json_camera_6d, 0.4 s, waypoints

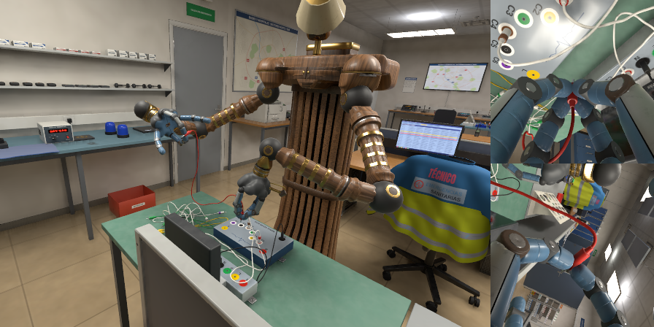R -230 -111 986, 77 44 -46, -3 -69 -72, 4, tips 0 -12 163, 115 0 177, -1 12 163, -116 0 177. L -11 198 991, -36 88 30, 57 46 -68, 6, tips 0 13 178, 13 0 178, 0 -12 178, -12 1 178. Base. Camera 661, 5 -95 -30
{"right": {"position": [-0.230, -0.111, 0.986], "rotation": [0.641, -0.567, 0.518, -0.034, -0.695, -0.718], "gripper": 0.004, "thumb": [0.000, -0.012, 0.163], "index": [0.115, 0.000, 0.177], "middle": [-0.001, 0.012, 0.163], "ring": [-0.116, 0.000, 0.177]}, "left": {"position": [-0.011, 0.198, 0.991], "rotation": [0.738, 0.073, 0.671, 0.571, 0.462, -0.678], "gripper": 0.006, "thumb": [0.000, 0.013, 0.178], "index": [0.013, 0.000, 0.178], "middle": [0.000, -0.012, 0.178], "ring": [-0.012, 0.001, 0.178]}, "base": [0.000, 0.000, 0.000]}

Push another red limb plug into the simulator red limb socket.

{"right": {"position": [-0.208, -0.021, 0.989], "rotation": [0.643, -0.567, 0.515, -0.031, -0.691, -0.722], "gripper": 0.000, "thumb": [0.000, 0.003, 0.150], "index": [0.115, 0.000, 0.177], "middle": [0.000, -0.011, 0.142], "ring": [-0.116, 0.000, 0.177]}, "left": {"position": [0.063, 0.234, 0.949], "rotation": [0.825, 0.025, 0.565, 0.498, 0.441, -0.746], "gripper": 0.000, "thumb": [0.000, -0.009, 0.163], "index": [-0.020, 0.001, 0.153], "middle": [0.000, 0.021, 0.153], "ring": [0.019, 0.000, 0.154]}, "base": [0.000, 0.000, 0.000]}
